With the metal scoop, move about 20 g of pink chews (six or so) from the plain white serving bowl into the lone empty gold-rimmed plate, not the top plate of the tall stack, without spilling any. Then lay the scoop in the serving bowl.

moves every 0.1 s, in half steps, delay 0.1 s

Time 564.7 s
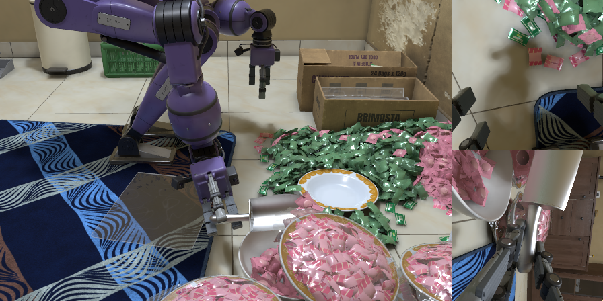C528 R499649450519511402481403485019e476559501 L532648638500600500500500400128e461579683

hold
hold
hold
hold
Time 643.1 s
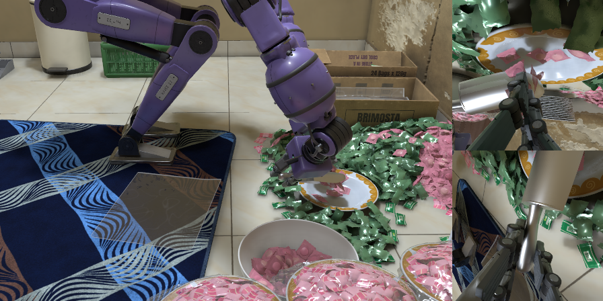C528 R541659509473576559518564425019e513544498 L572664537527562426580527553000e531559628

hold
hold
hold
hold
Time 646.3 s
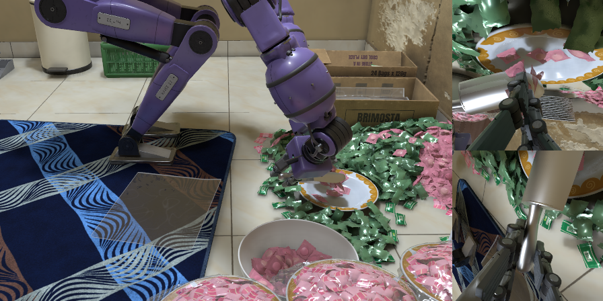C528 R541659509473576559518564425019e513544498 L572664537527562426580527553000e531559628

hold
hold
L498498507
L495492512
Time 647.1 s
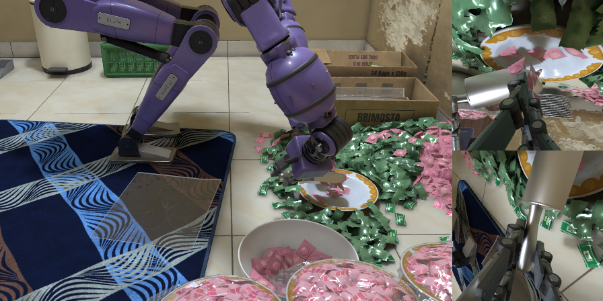C528 R541658509473576559517564425019e513544498 L570661541528562426580528553000e536559638

R500498500 L484484500501498498500
R500496500 L477482490505496495500
R500492500 L466482482510492491500
R500490500 L464480480512488489500
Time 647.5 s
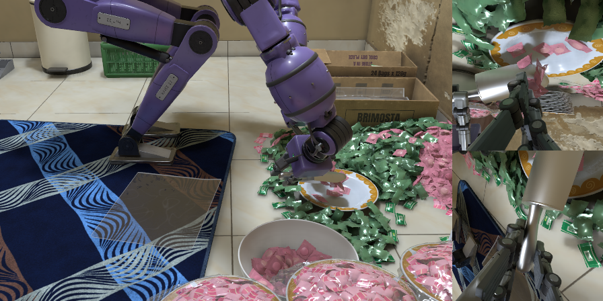C528 R541658509473576559517564425019e513544497 L566657540531563428580524555000e542555639

R499492498 L467484484512488491500
R500492500 L478486485511492493500
R500492500 L488490487505496497500
R500492500 L496496486
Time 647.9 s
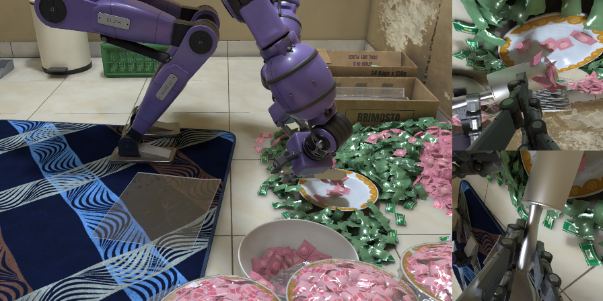C528 R541656509473576559517564425019e512542495 L560653536540565436577514562000e544549630

R500492500 L500502484
R499492498 L501504479
R500492500 L501508479
R501494502 L501508479
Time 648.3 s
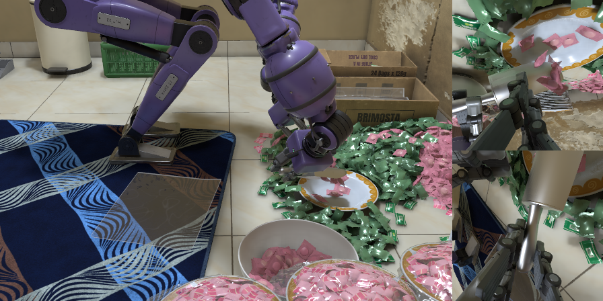C528 R541655509473576559517564425019e512540494 L560654533540566436577514563000e542549627

R500494500 L500506485
L501504489
hold
hold
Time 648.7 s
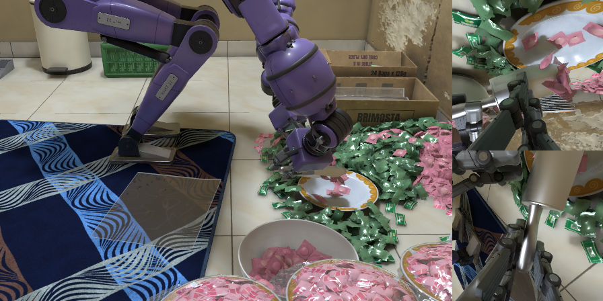C528 R541654509473576559517564425019e511539493 L560655530540566436577514563000e539551624

hold
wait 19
L501504498
L503508495
L505510497
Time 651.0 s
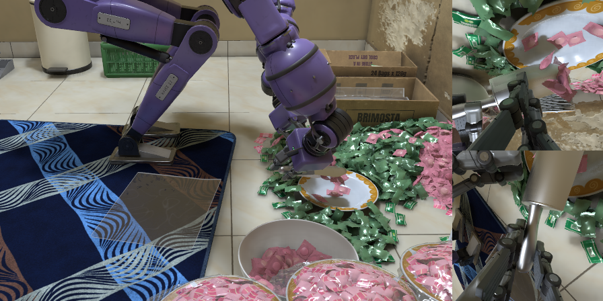C528 R541654509473576559517564425019e511539493 L560656530540566436577514563000e538551624

R499498498 L508508498
R498498499 L511506501
R496498499 L513506503
R495498497 L516508506
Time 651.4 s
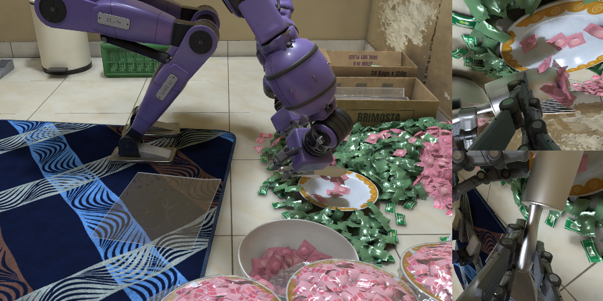C528 R540654509473576559517564425019e511539493 L562657529540566436577514562000e536553623

R495498495 L517508508
R493498496 L517508510
R493498498 L517506508
R493498498 L512504505
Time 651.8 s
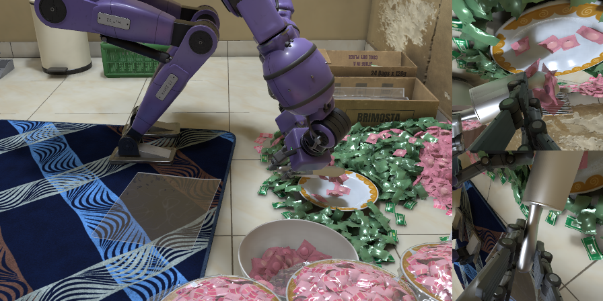C528 R539653508473576559517564425019e510538492 L566659531540566436577514563000e535554624

R493498498 L510504506
R493498498 L510504506
R495498497 L507504504
R495498497 L505504505
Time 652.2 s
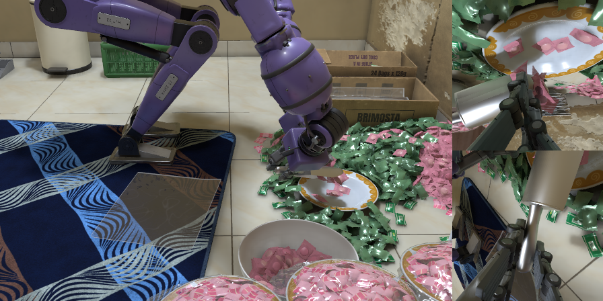C528 R538653508473576559517564425019e509537491 L568660532540566436577514562000e535554624

R495498497 L507504504
R493498498 L509504504
R493496496 L509504504
R493496496 L507506504
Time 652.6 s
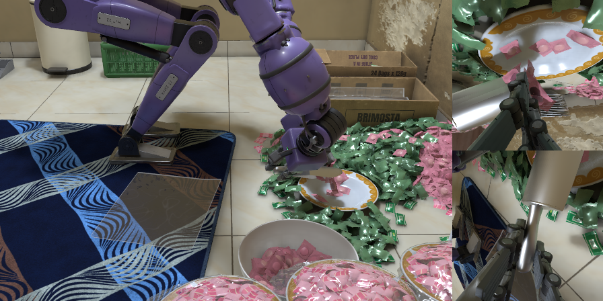C528 R537653507474576559517564425019e509537490 L569661533540566436577514562000e534555625

R491498496 L509506504
R489498499 L511506501
R489496497 L513506501
R489496497 L515508500
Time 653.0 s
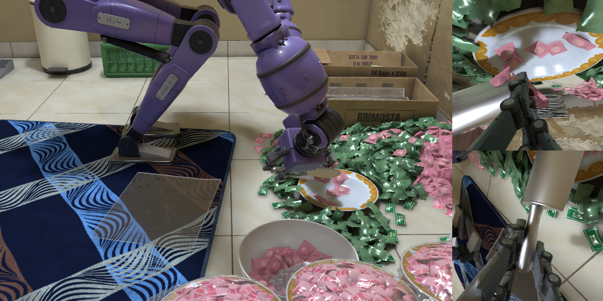C528 R535652506474577559516564425019e507536489 L571662534540566436577514562000e532556625

R488496495 L517510502
R486496495 L515510500
R488496495 L513510501
R491496498 L510506499
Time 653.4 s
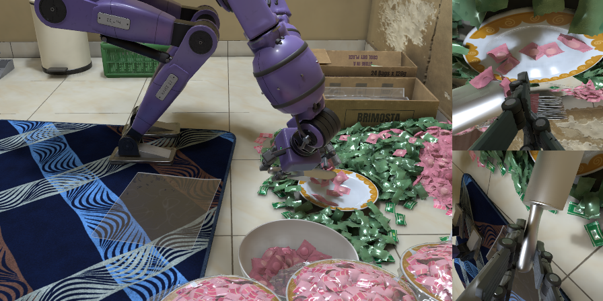C528 R533652505474577559516563424019e506535488 L574664534540566436577514562000e528558623

R494496500 L509506502
hold
hold
hold
